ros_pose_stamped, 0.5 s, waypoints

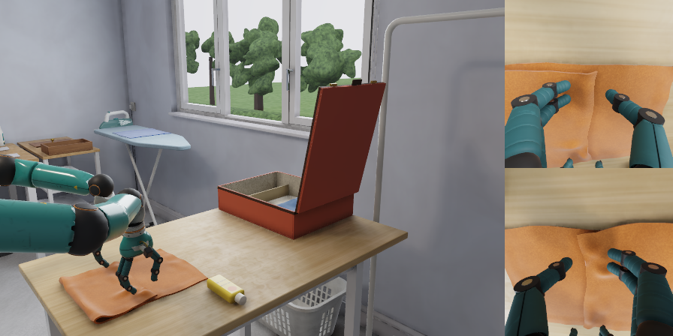R 540 -77 44, 9 0 -100, -100 -3 -9, 51, tips 0 -33 146, 12 35 147, -12 35 147. L 546 117 44, 10 0 -100, 99 -3 10, 51, tips 0 34 146, 12 -35 146, -12 -35 146. Base. Camera 97 -1059 624, 63 74 -25, 76 -65 -1
right_pose: {position: {x: 0.5398, y: -0.0767, z: 0.0445}, orientation: {x: -0.718, y: 0.695, z: -0.032, w: 0.029}}
right_gripper: {position: 0.0511}
right_thumb: {thumb_x: 0.0000, thumb_y: -0.0331, thumb_z: 0.1457}
right_index: {index_x: 0.0115, index_y: 0.0352, index_z: 0.1466}
right_middle: {middle_x: -0.0115, middle_y: 0.0351, middle_z: 0.1468}
left_pose: {position: {x: 0.5458, y: 0.1171, z: 0.0439}, orientation: {x: 0.718, y: 0.694, z: 0.035, w: 0.033}}
left_gripper: {position: 0.0511}
left_thumb: {thumb_x: 0.0000, thumb_y: 0.0335, thumb_z: 0.1455}
left_index: {index_x: 0.0115, index_y: -0.0346, index_z: 0.1464}
left_middle: {middle_x: -0.0115, middle_y: -0.0348, middle_z: 0.1461}
base: {forward: 0.0000, left: 0.0000, turn_left: 0.000}

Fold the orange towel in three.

right_pose: {position: {x: 0.5935, y: -0.0950, z: 0.0977}, orientation: {x: -0.710, y: 0.701, z: -0.049, w: 0.046}}
right_gripper: {position: 0.0503}
right_thumb: {thumb_x: 0.0000, thumb_y: -0.0340, thumb_z: 0.1456}
right_index: {index_x: 0.0115, index_y: 0.0335, index_z: 0.1465}
right_middle: {middle_x: -0.0115, middle_y: 0.0338, middle_z: 0.1463}
left_pose: {position: {x: 0.5998, y: 0.1189, z: 0.0984}, orientation: {x: 0.706, y: 0.705, z: 0.054, w: 0.046}}
left_gripper: {position: 0.0508}
left_thumb: {thumb_x: 0.0000, thumb_y: 0.0344, thumb_z: 0.1455}
left_index: {index_x: 0.0115, index_y: -0.0330, index_z: 0.1465}
left_middle: {middle_x: -0.0115, middle_y: -0.0339, middle_z: 0.1467}
base: {forward: 0.0000, left: -0.0001, turn_left: 0.000}
